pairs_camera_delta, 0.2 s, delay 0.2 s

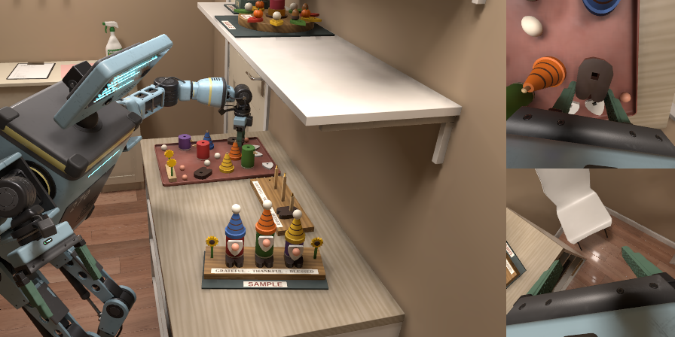R -342 233 909, 46 87 16, -48 40 -78, 110. L -52 -117 2050, -5 88 48, 17 -46 87, 51. Base. Camera 920, 5 -88 -48

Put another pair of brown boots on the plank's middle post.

R: position x=+0 y=+0 z=+0 | L: position x=+24 y=-39 z=-96 rotation rx=-1.1 ry=+20.5 rz=+11.3 grip=-9 | base forward=+0 left=+0 turn_left=+0.0
